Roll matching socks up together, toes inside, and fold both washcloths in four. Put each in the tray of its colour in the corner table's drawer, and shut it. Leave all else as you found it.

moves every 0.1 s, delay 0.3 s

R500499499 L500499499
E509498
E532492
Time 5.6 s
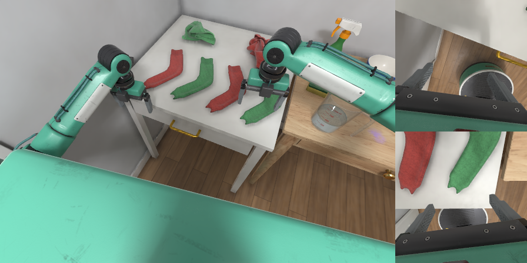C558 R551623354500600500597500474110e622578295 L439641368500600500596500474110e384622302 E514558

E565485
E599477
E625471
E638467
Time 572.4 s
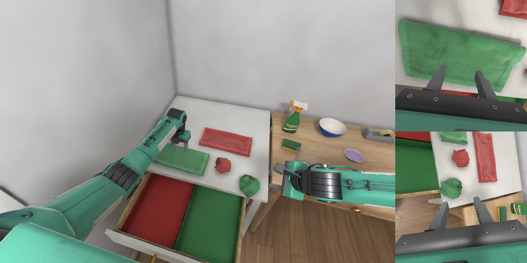C544 R568647343479578559525446580050e645555265 L476686412500600500594500467058e439624326 E516544

L499502499
L499506498
L500510498500501500500
L500514498
L499518498
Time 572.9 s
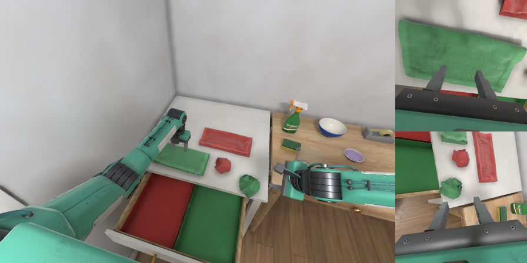C544 R568647343479578559525446580050e645555265 L476686412500600500594500467058e439624326 E516544

L499521497
L499519497
L498515498
L498511499
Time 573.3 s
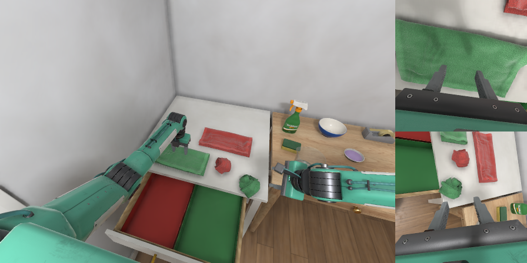C544 R568647343479578559525446580050e645555265 L475693412500600500594500466058e441624326 E516544

L499507499
L500503498
hold
hold
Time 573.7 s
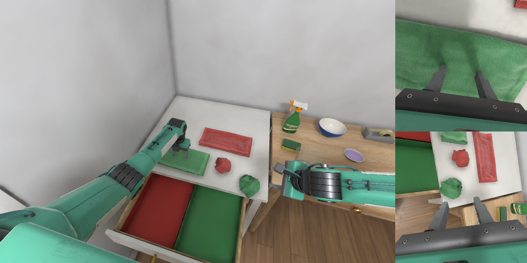C544 R568647343479578559525446580050e645555265 L475700411500600500594500466058e443624326 E516544

L499499499
hold
L499500499
L500502499
L500503499
L500503499
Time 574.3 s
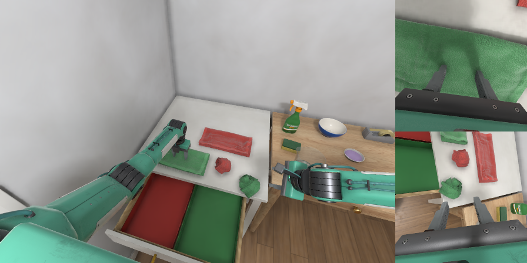C544 R568647343479578559525446580050e645555265 L475701411500600500594500466058e443624326 E516544

L499503499
hold
hold
L499502499
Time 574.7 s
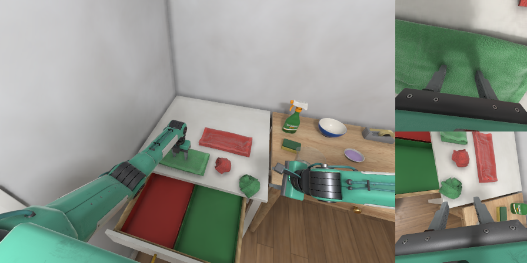C544 R568647343479578559525446580050e645555265 L475703411500600500594500466058e444624327 E516544

L499503499
hold
hold
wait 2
L499502498500500500493
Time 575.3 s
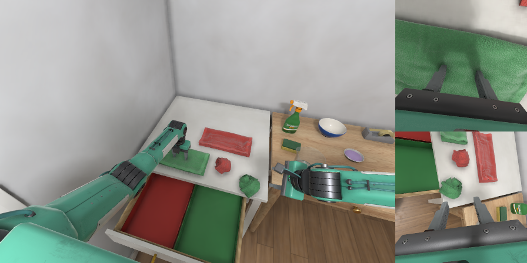C544 R568647344479578559525446580050e645555266 L475703411500600500594500466058e444623327 E516544

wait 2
L499503499500500499504
hold
L499502498500500500493
hold
L499503498500500500493
hold
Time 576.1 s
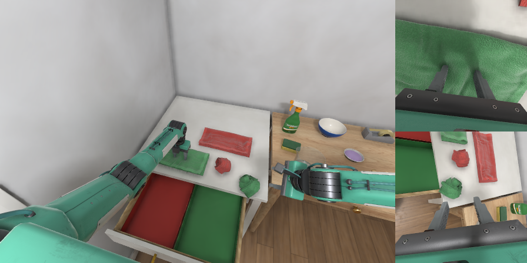C544 R568647344479578559525446580050e645555266 L475703412500600500594500466052e444623327 E516544

L499503498500500500493
hold
L498503498500500500493
hold
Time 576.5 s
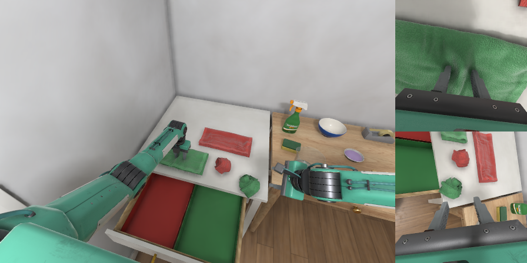C544 R568647344479578559525446580050e645555266 L475703412500600500594500466033e444623327 E516544

L498503498500500500493
hold
L499503498500500500493
hold
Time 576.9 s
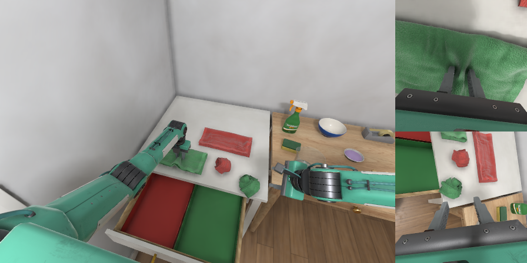C544 R568647344479578559525446580050e645555266 L475703412500600500594500466021e444623327 E516544

L498503498500500500494
hold
L498503498500500500496
hold
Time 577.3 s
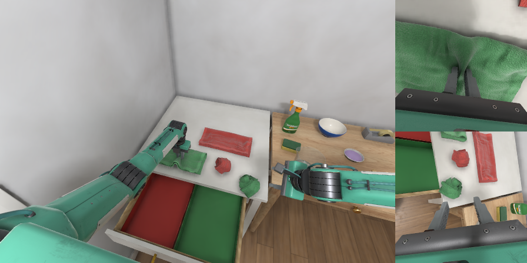C544 R568647344479578559525446580050e645555266 L475703412500600500594500466011e444623327 E516544

hold
hold
L499503498500500500497
L499503498500500500504
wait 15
L498500498
L498497498
L499492498
L499486498
